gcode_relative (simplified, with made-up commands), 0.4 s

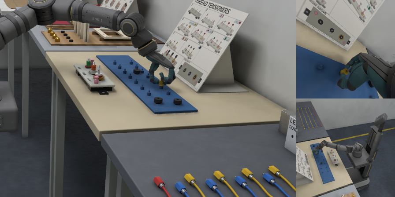R 623 -121 21, 0 0 -100, 89 -45 0, 6, tips 15 25 91, 15 51 92, 6 37 62. Base. Camera 35 -1536 470, 34 89 -31, 94 -33 8

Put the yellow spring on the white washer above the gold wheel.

G91 G1 X0.5 Y0.3 Z-0.2 A0.0 B0.0 C0.0 S0.0
M100 (thumb) -0.2 6.3 -3.1
M100 (index) 1.5 -6.0 -4.7
M100 (middle) 0.0 0.0 -2.6
